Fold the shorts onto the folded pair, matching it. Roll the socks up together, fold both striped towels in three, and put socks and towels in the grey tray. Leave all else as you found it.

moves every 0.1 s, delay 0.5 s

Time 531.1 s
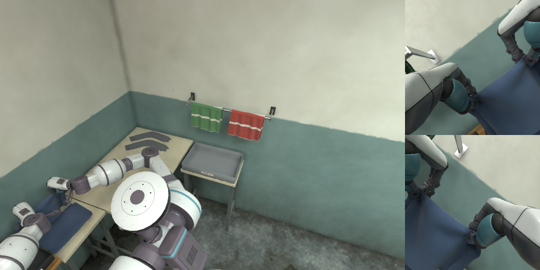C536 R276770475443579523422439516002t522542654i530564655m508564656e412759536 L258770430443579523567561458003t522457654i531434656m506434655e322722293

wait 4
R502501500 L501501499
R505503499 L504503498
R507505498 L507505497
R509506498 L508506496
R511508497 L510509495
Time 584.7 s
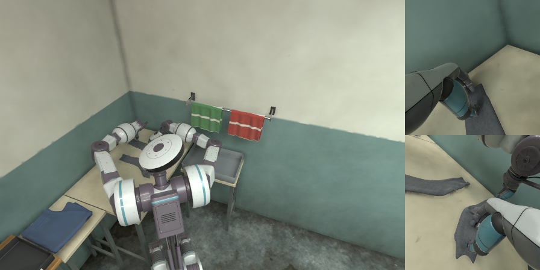C536 R400818636500600500400500505039t521529653i530588654m506587654e522775582 L345818657499600500590500457037t521471654i530413655m506413655e330747537

Rt500504500i500497501m500495500 Lt500495500i500506500m500505500
Rt500504500i500496500m500495500 Lt500495500i500507500m500505500
Rt500505500i500494500m500495500 Lt500494500i500507500m500506500
Rt500505500i500494500m500495500 Lt500494500i500507500
Rt500505500m500495500 Lt500494500i500507500m500506500
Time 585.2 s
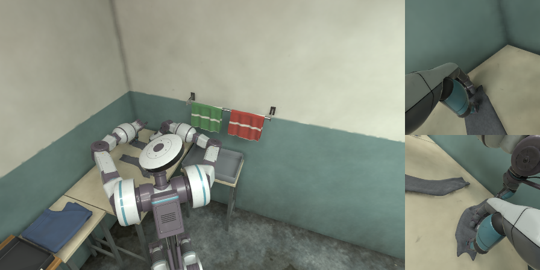C536 R400818636500600500400500505029t521533653i530584654m506580654e522775582 L345818657500600500590500457023t521465654i530422655m506421655e330747537

Rt500505500i500494500m500495500 Lt500494499i500507499m500506499
Rt500505500i500494500m500495500 Lt500494500i500508499m500506500
Rt500505500i500494500m500495500 Lt500493500m500506500
Rt500506500i500494500m500495500 Lt500498499i499502499m500505500
R500504500t500506500i500494500m500495500 Lt500494498i499505498m500502499
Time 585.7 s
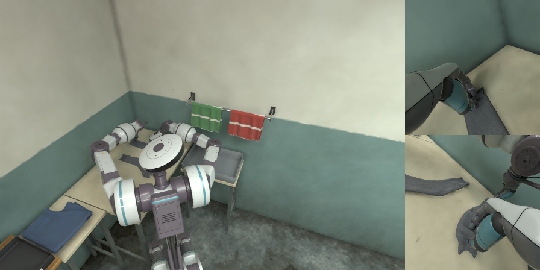C536 R400818636500600500400500505016t521538653i530577655m506573655e522775582 L345818657500600500590500457007t522457654i530431655m506429655e330747537

Rt500506500i500494500m500494500 Lt501490497i499509497m500503498
Rt500506499i500493499 Lt501486497i500511497m500504498
Rt500507499 Lt501485496
Rm500498499 Li499511496
Rt500510497i500494498m500496498
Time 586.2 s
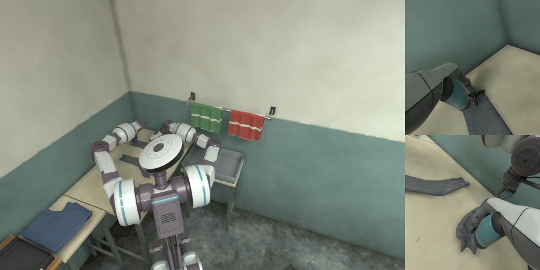C536 R400818636500600500400500505002t522545654i530569655m506566655e522775582 L345818657500600500590500457000t521455654i530434656m506436655e330747537

Rt501514496i499491497m500495498
hold
hold
Rt501514496i500491497m501496498
hold
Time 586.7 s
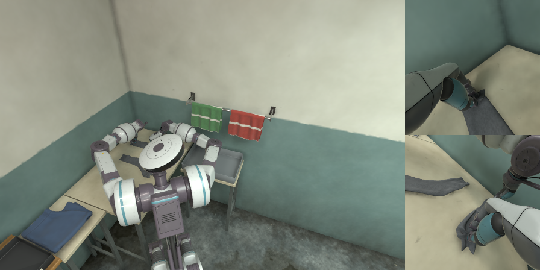C536 R400818636500600500400500505000t522547655i530564655m506562655e522775582 L345818657500600500590500457000t521455655i530436655m505437655e330747537

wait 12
R501500500499501500500e503496500 L499499501
R502495499499503500500 L498494501500499500500
R503487499500505500500 L497487502
R504481497500507500500 L496480501
R505477494500510500500t501512496 L496476500500499500500
R506478491500512500500 L497477498e499487499
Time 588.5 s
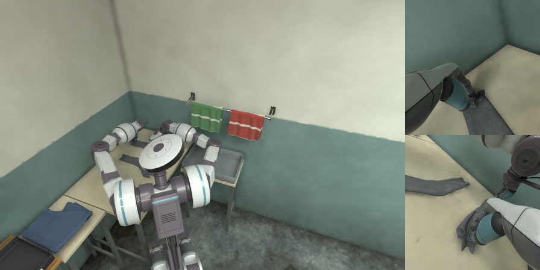C536 R400818636500600500400500505000t522547655i530563655m506561655e522775582 L345818657500600500590500457000t521455655i530436655m505437655e330747537

R505480485500513500500 L498481493500498500500e495485495
R502484478500513500500 L497484487e489490492
R499487472500511500500 L496487482e484492488
R497491470500510500500 L497491478500499500500e482494486
R496492470500509499500 L498493477e482493485
